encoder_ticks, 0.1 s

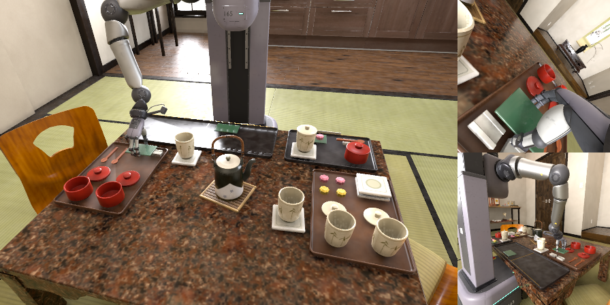R joints 48 74 66 96 -23 30 -55, 344 -348 379, 0 0 -100, 99 -17 0, 59, tips 13 2 105, 20 74 105, 5 74 105, -8 34 51. Torso joints 524. Base. Camera 1207 76 996, -81 -8 -58, -8 100 -3
2589,2886,2798,3140,1792,2395,1426,59,13,2,105,20,74,105,5,74,105,-8,34,51,524,0,0,2048

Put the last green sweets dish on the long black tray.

2530,2976,2770,3250,1650,2458,1517,45,14,17,105,19,66,105,5,67,104,-8,34,49,524,0,0,2048
